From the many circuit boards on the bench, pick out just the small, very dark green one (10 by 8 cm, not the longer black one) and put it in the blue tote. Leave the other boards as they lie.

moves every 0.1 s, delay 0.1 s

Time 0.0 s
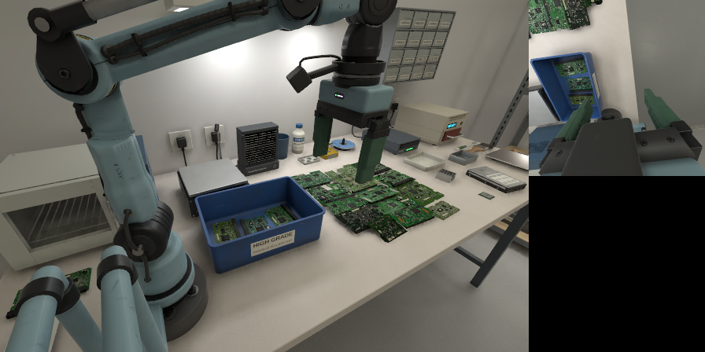C530 R533548339500600500545500411094

hold
R504502503
R510505507
R520511514501500500500
R529517521502499501497
R536523526502499501500
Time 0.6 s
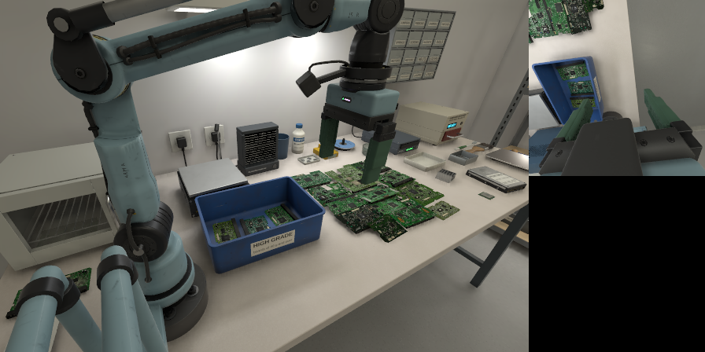C530 R538550343500600501545501411094

R538527528502499501495
R540531529503499501500
R539533529504499502497
R539535529504499502500
R537535527504498501500
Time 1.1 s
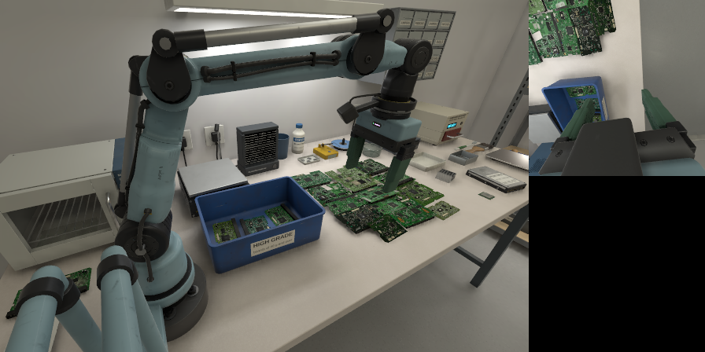C530 R557564356497600505547506412086

R535536526504498501500
R535538525504499501500
R533541525504499502500
R532542524503499501497
R531544523503498501500
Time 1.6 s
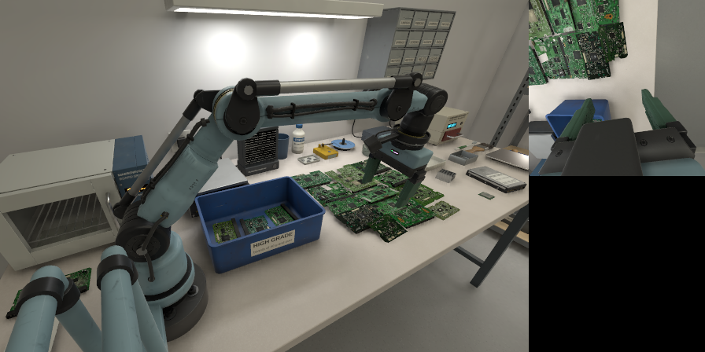C530 R572581367494599511548512413086

R529545522503499501497
R526548519503499501500
R523550516
R517546512
R511538508501500500500
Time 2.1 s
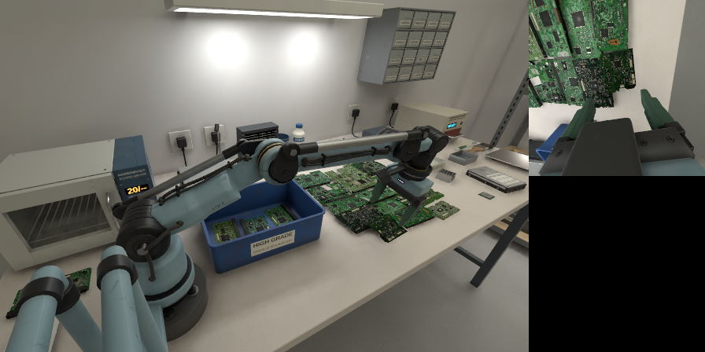C530 R586605378492599515550517415083

R505527504
R502517501
R501508500
hold
hold
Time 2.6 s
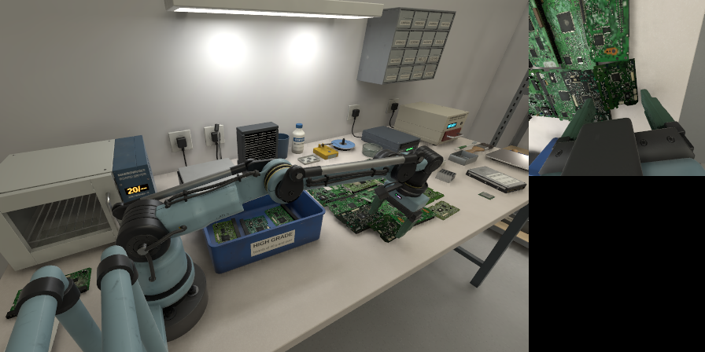C530 R588615379491598516550518415083

R500500500
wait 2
R500501500
R500506500
R499512499
R499514499
R500511499499500500479
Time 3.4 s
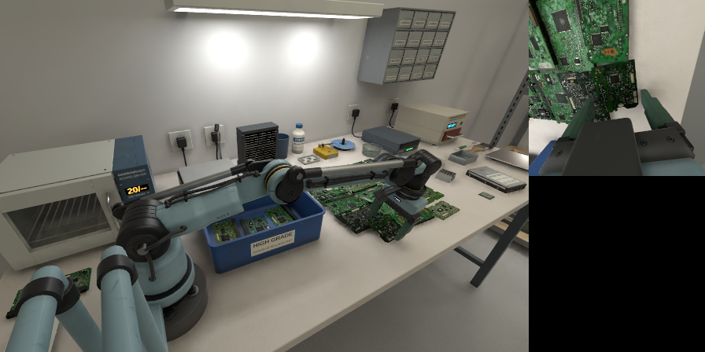C530 R588618379492598516550518415083

R500508500
R500505500
hold
R500501501
hold
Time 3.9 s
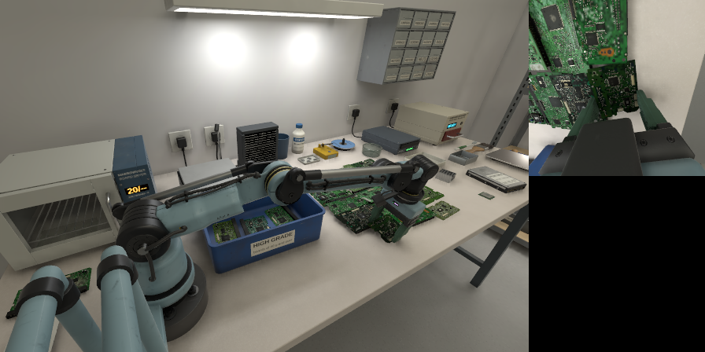C530 R588621379492599514550517415069

R500501500501500500490
hold
R499499500
R498494500500500500500
R497486499
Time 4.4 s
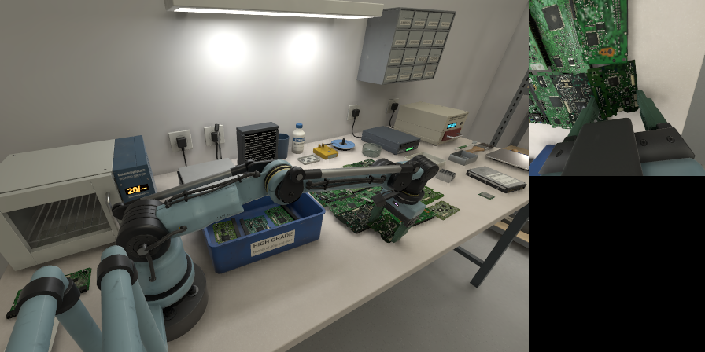C530 R588621379492599515550517415069

R497476498
R496471498
R495469499
R495475499
R496482500
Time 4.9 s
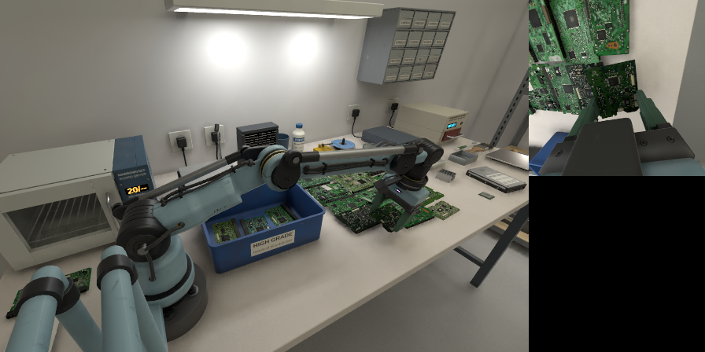C530 R586609378492599515550517415069

R498490500
hold
hold
hold
R497491500
R493482500499500500500
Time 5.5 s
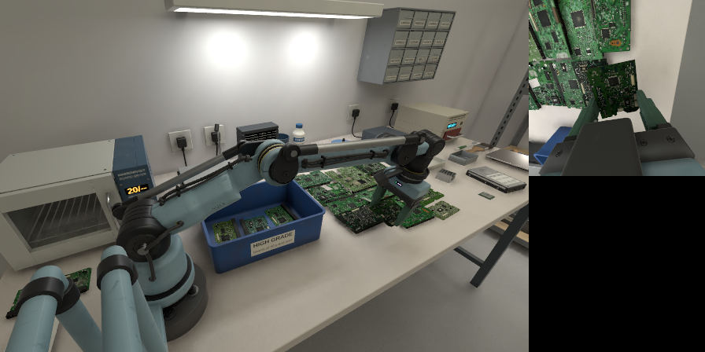C530 R585606378492599515550517415069

R483470501498500499500
R473464501497500498500
R461464501496500498500
R452469501496500498500
R446476502495500498500
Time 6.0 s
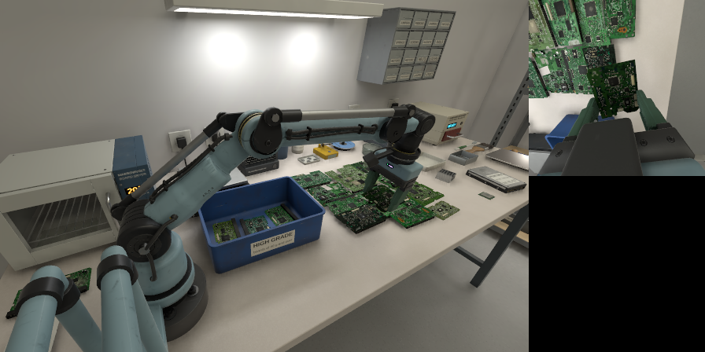C530 R576592379494599511550513414069

R443481502495500498500
R441487503494500498500
R440492503495500498500
R440496503495500498500
R440499502496500498500
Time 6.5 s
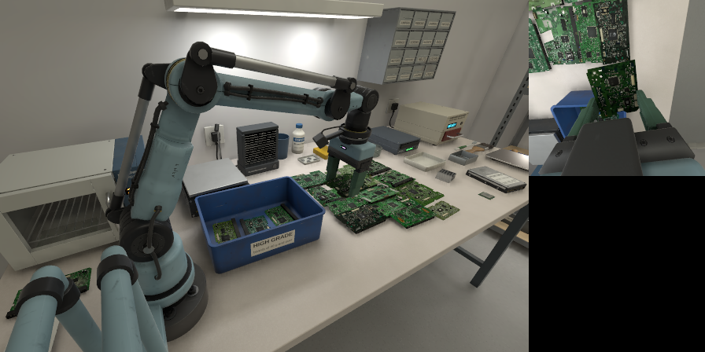C530 R549584380499600503551503414069

R441504502496500499500
R441510503
R443517504499500500500
R446524504
R454535503
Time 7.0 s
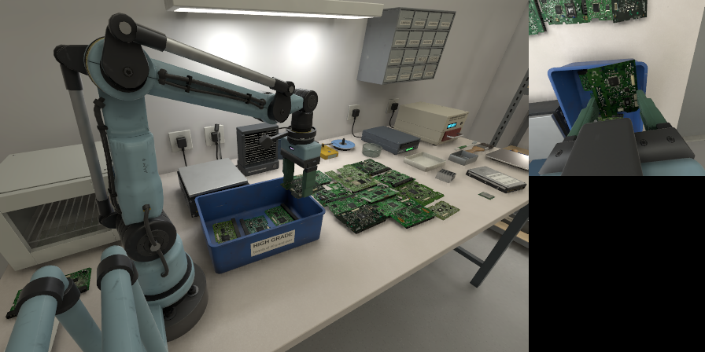C530 R523586381501600498551498414069

R462544503
R474552502
R485553501
R494546501
R498535500
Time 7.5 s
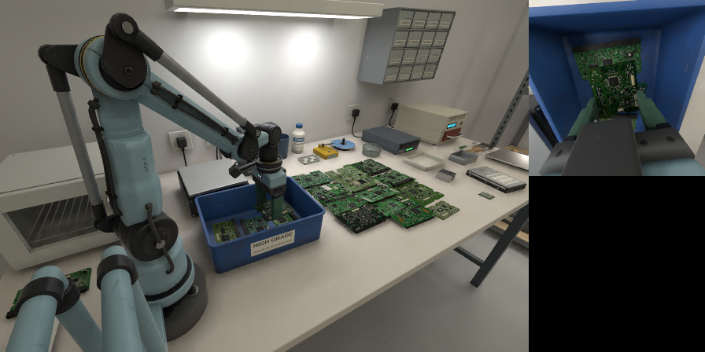C530 R504606382501600498551498414069

R499522500
R500512500
R500505500
hold
R500500500
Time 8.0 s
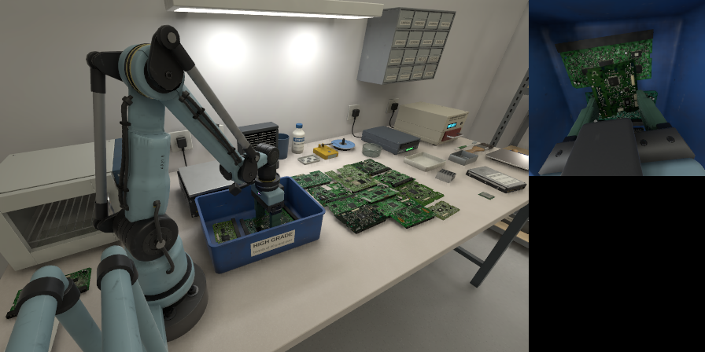C530 R503619382501600498551498414069

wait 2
R500501500
R500504500
R500506500
R500506500
R500506500500500500511
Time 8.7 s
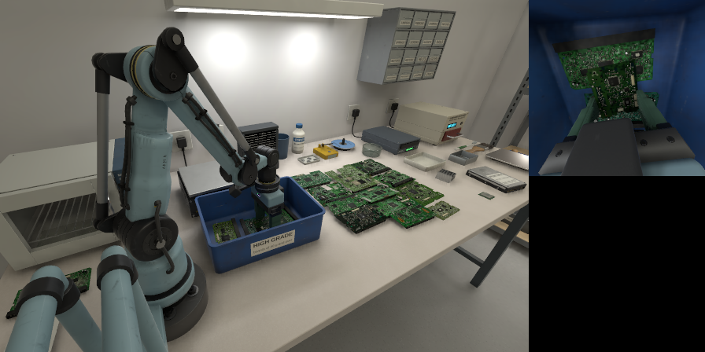C530 R503620382501600498551498414069

R500505500
R500500500
hold
hold
hold
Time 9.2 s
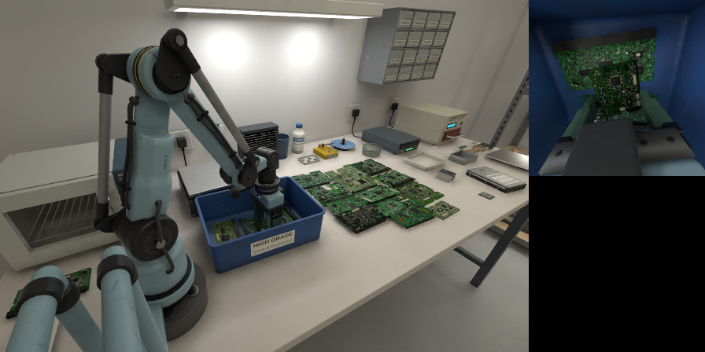C530 R503621382501600499551498414080

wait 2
R500493500
R500484500500500500514
R500469500
R500456500
R500445500
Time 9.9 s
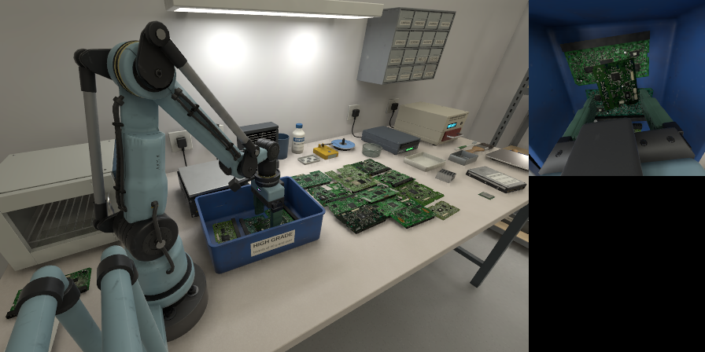C530 R503613382501600498551498414080

R500442500
R500448500
R500457500
R500471500
R500482500
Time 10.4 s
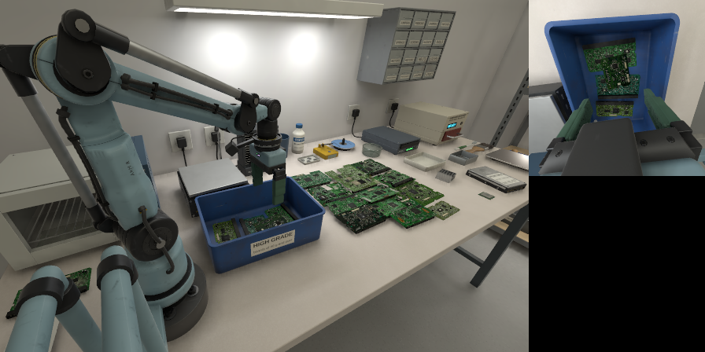C530 R503589382501600498551498414094

R500492500
hold
hold
hold
hold
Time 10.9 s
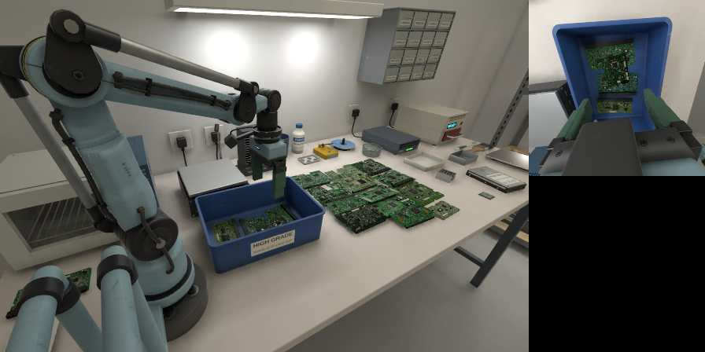C530 R503586382501600498551498414094

hold
hold
hold
hold
hold
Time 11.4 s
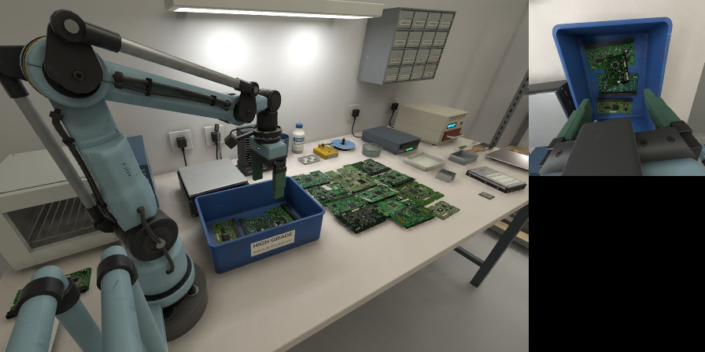C530 R503586382501600498551498414094

done
